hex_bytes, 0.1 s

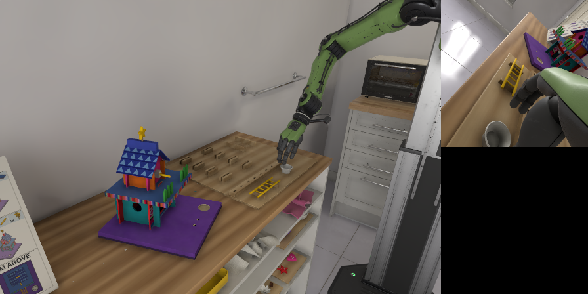R 263 493 1069, -15 99 0, -61 -10 -78, 62, tips 15 8 124, 24 86 126, 6 86 125, -10 40 66. Base. Camera 1439, 1 39 92, 100 -3 0

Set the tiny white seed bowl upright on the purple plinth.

8067E78258008008005A2800800800800800800800800800800800800800800800
